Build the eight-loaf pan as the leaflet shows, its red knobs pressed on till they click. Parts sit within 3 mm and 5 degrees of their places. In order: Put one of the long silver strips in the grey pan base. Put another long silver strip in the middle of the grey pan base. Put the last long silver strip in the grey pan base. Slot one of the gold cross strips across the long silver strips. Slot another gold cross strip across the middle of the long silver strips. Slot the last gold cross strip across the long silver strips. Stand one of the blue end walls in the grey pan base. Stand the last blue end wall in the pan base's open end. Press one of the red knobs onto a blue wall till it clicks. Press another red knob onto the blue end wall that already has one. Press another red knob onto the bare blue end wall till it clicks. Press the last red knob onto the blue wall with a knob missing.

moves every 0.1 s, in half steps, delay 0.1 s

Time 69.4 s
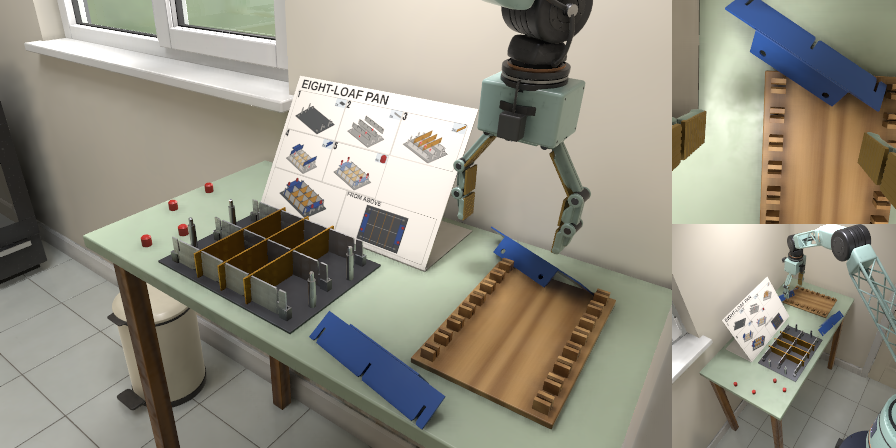C528 R573608450502600505574501432150e470482412

R555502550
R534502538
R515500521
hold
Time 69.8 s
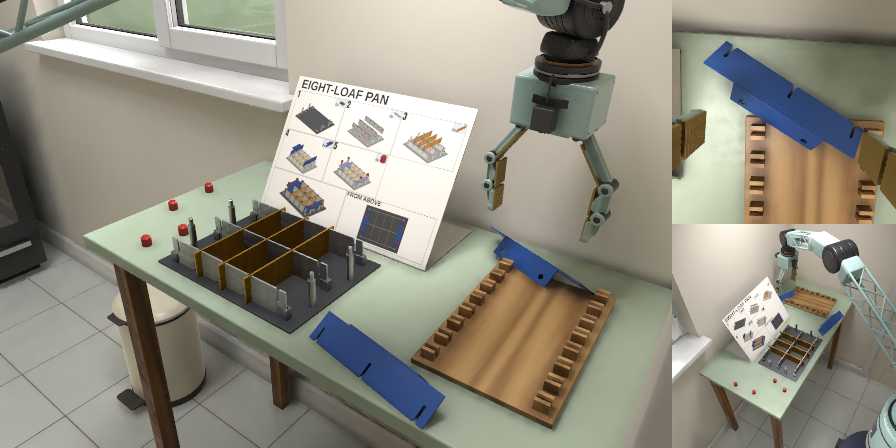C528 R584609459503600504573501432150e474494416

R501500502
hold
R499502502501502498500
R495510503498512499500
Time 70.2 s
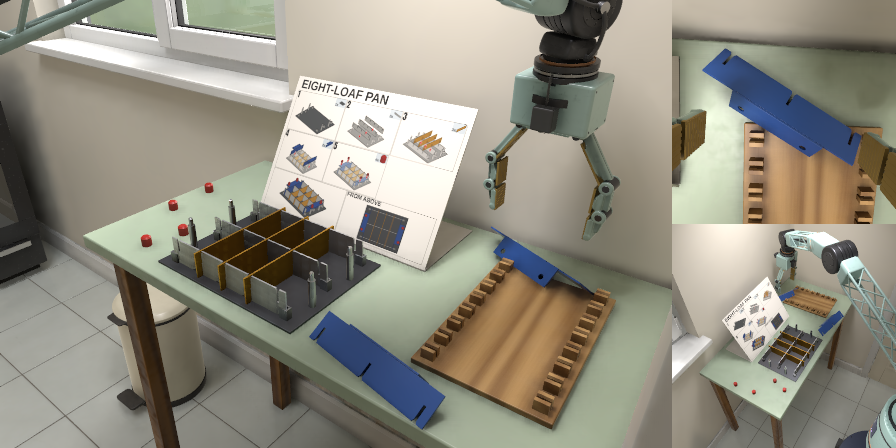C528 R584609459505600505573500432150e473493416

R491518502496524501500
R489526503493528502500
R487524501493528502500
R489524503493530502500
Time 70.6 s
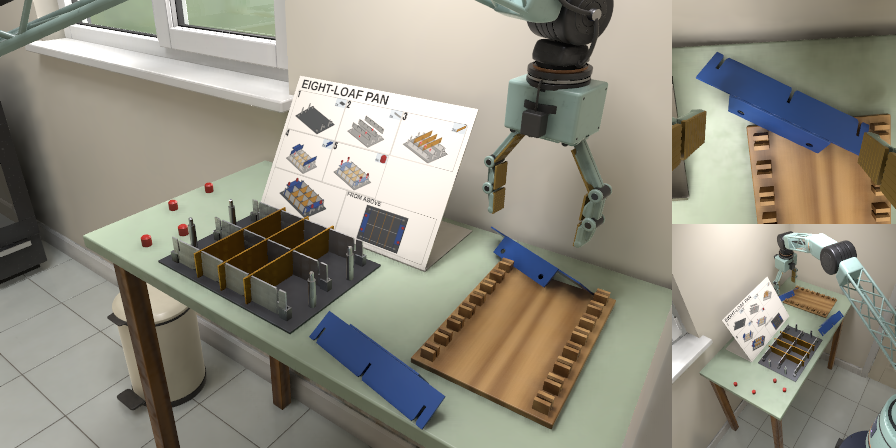C528 R582613460504600501560498420150e473495419

R489526501493530502500
R489524501493526502500
R489522501495522503500
R494512500498514501500
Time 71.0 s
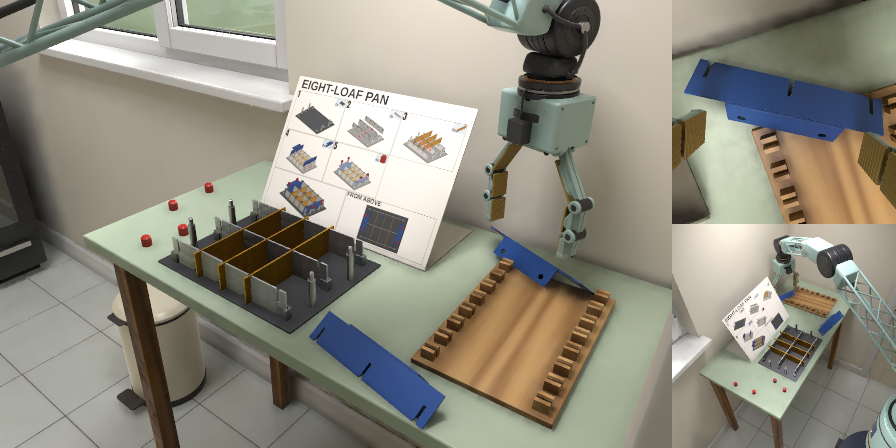C528 R580618460502600496541495409150e474499422

hold
hold
hold
R500520500
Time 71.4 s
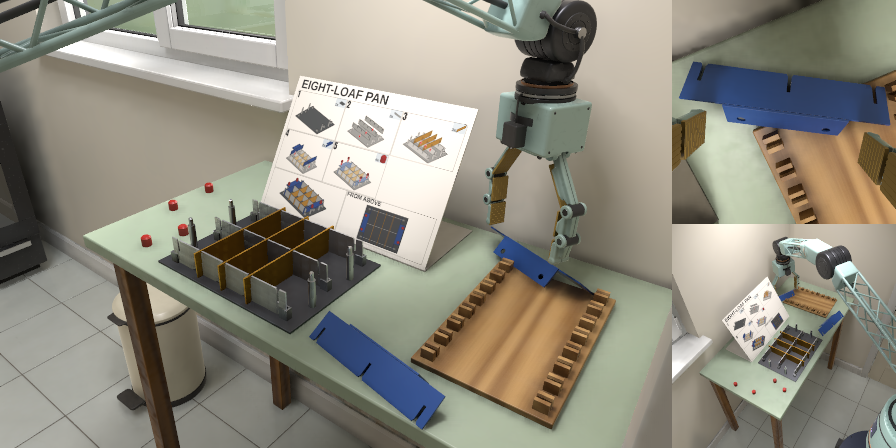C528 R579619460502600495538495407150e474500422

R498538499
R501548498
R499542498
R499536498500500500500
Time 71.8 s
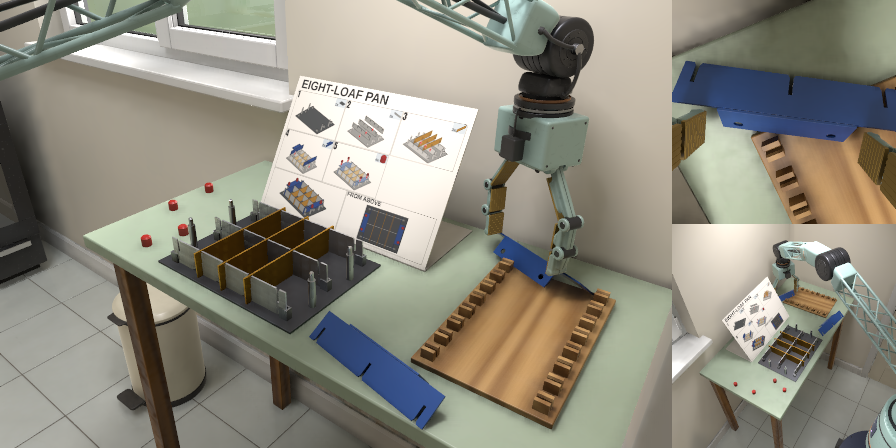C528 R579627460501600495538495408150e475504422

R501526498
R501512498
R500504500
hold
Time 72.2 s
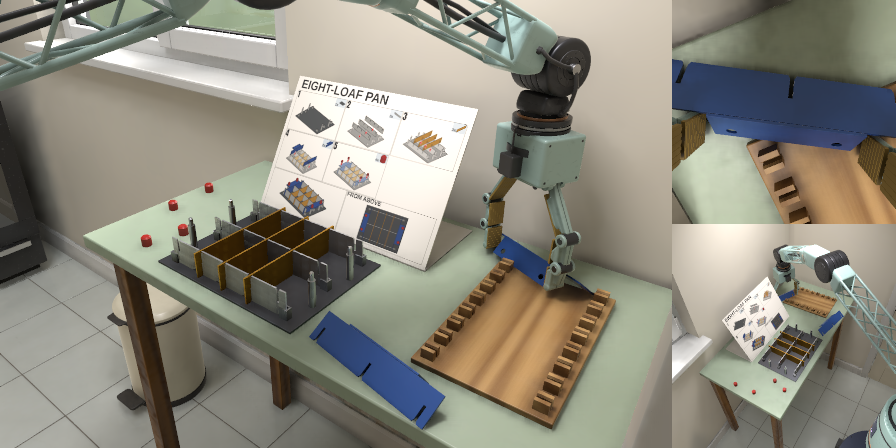C528 R579632460501600495538495408150e476506422

R500502500500500500470
hold
hold
hold
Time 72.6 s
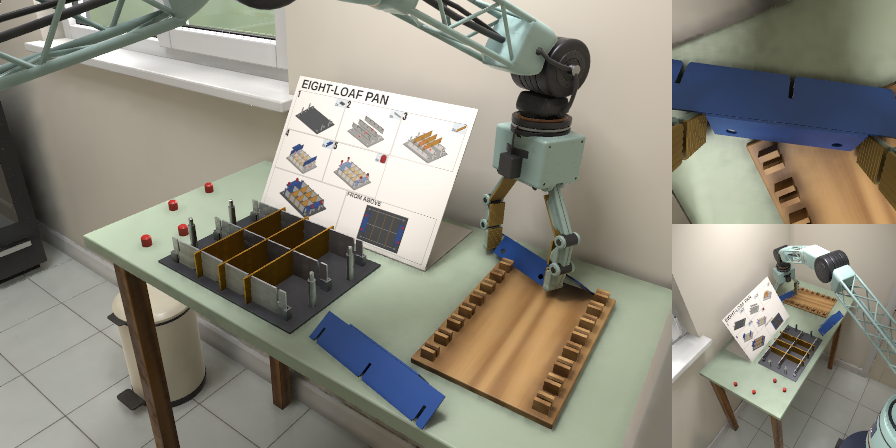C528 R579632460501600495538495408136e476506422

hold
hold
hold
hold
R498480499
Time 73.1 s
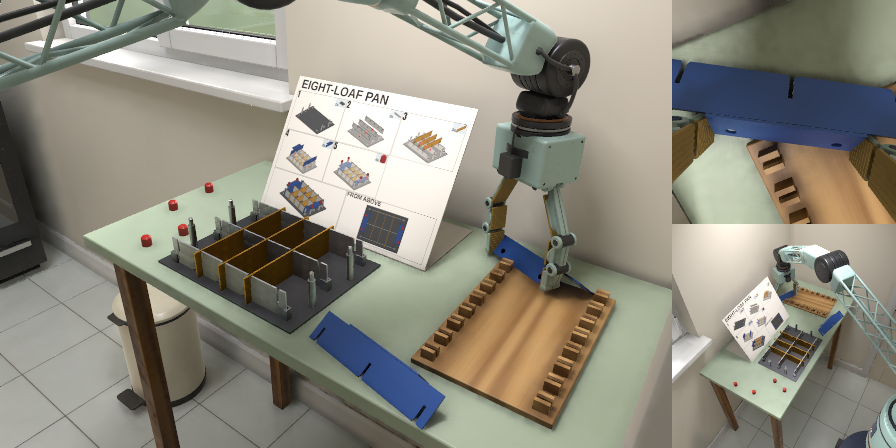C528 R579632460501600495538495408135e476506422

R498458499
R500428500
R498412499
R486418490497504503500
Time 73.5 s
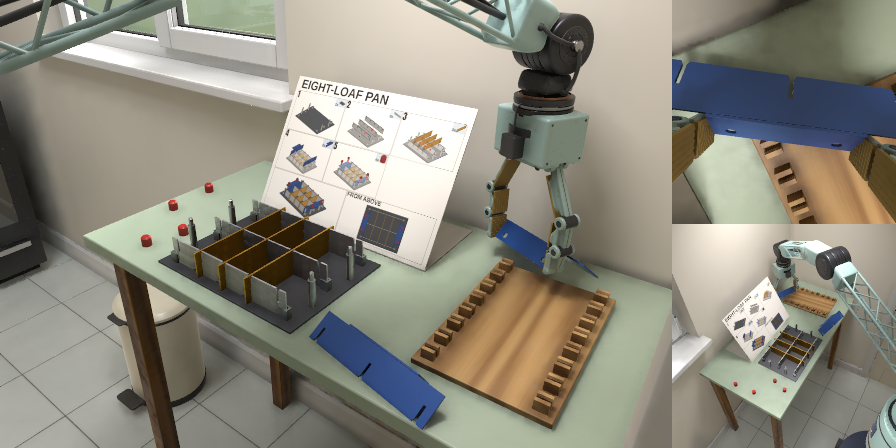C528 R579618459502600495538495408135e473498421

R471436476497508505500
R451466458497512512500
R430482442498516516500
R422496436497520518500
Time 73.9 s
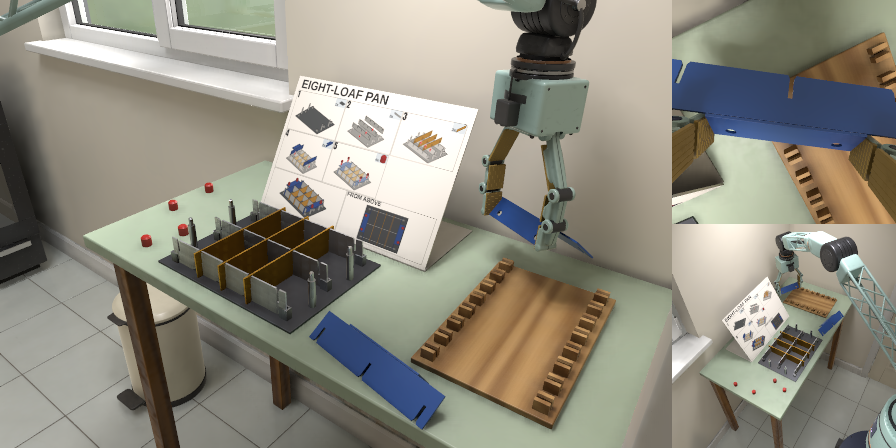C528 R569609451496600494530495405135e469484417

R416498435495520519500
R412500440496520522500
R408498449496520522500
R404496463496520522500
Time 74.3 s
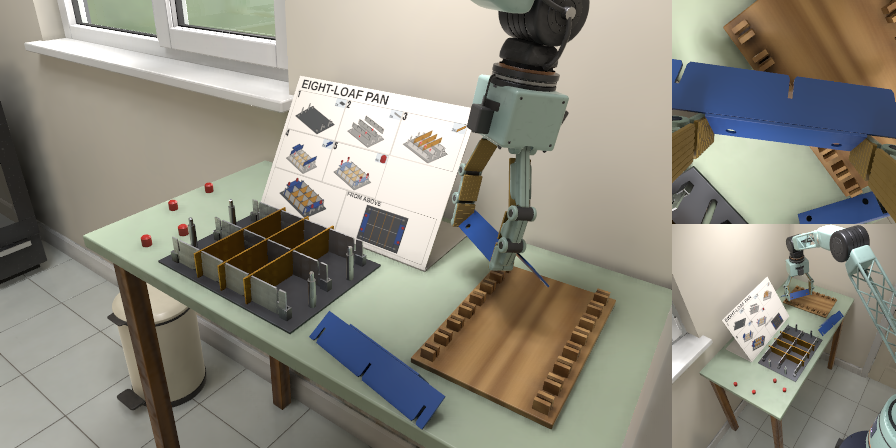C528 R549609438483598494515496401135e465472409

R397496481497520520500
R395498499499520520500
R396496516501520521500
R399496529501520521500
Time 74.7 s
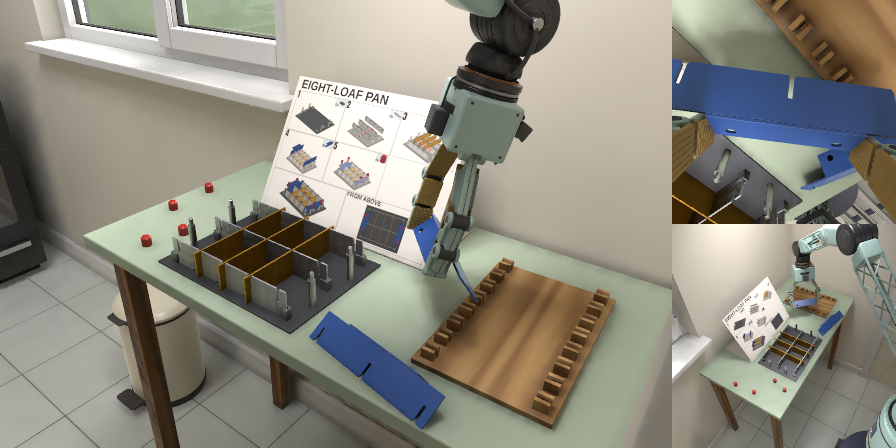C528 R527608437471596497500497400135e459462408

R403496541501520521500
R405496547503520521500
R410496553505520520500
R411494557505522520500
